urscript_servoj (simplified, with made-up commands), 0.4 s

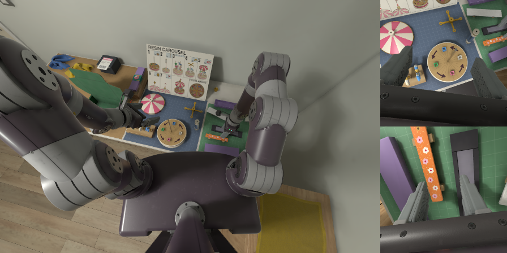R joints 12 56 22 105 69 11 26, 345 -210 55, -9 20 -98, 95 -27 -15, 50. L joints 28 -8 33 142 101 39 15, 330 174 323, 54 -42 -73, -64 -76 -3, 94. Torso joints 854. Base. Camera 2 -1 888, 42 -1 -91, -2 -100 0
right: servoj([0.2120, 0.9755, 0.3892, 1.8399, 1.1956, 0.1923, 0.4469])
right: rq_move(119)
left: servoj([0.4838, -0.1396, 0.5812, 2.4838, 1.7574, 0.6838, 0.2640])
left: rq_move(0)
set_torso([0.854])
set_base([0.000, 0.000, 0.0000])

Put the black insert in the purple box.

right: servoj([0.2201, 0.9234, 0.4862, 1.7730, 1.6037, 0.3042, 0.0330])
left: servoj([0.4846, -0.1127, 0.5470, 2.5050, 1.7728, 0.6871, 0.2429])
